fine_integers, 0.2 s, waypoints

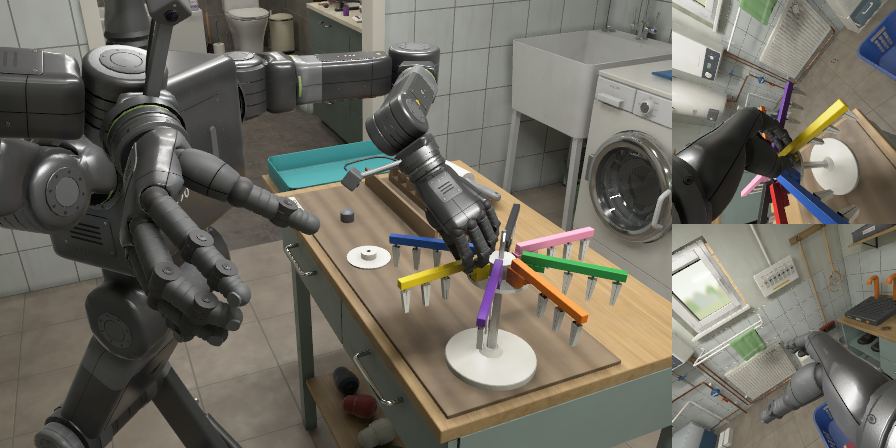R 421 -378 506, 91 4 -42, 8 -99 8, 96, tips 15 -12 123, 21 106 124, 4 106 125, -13 107 122, -28 104 102. L 443 125 226, 26 26 -93, -76 65 -3, 15, tips 16 -32 125, 22 -61 126, 4 -62 125, -13 -56 121, -28 -57 109. Base. Camera 617 -690 724, -38 80 -47, 91 41 -3
42124,-37762,50644,26224,1707,16824,9600,1494,-1203,12306,2112,10565,12424,394,10633,12532,-1255,10668,12163,-2815,10436,10223,44324,12469,22624,-11735,25263,1767,1465,1558,-3194,12474,2185,-6107,12624,429,-6211,12534,-1273,-5559,12099,-2803,-5690,10935,0,0,0

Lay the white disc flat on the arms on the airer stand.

42107,-37791,50644,26232,1705,16817,9600,1492,-1201,12307,2112,10562,12425,393,10631,12533,-1256,10666,12164,-2816,10434,10224,44360,12413,24750,-11729,25258,1762,2840,1568,-2506,12474,2181,-6853,12579,430,-6860,12538,-1273,-6543,12099,-2803,-6907,10935,1,-3,0
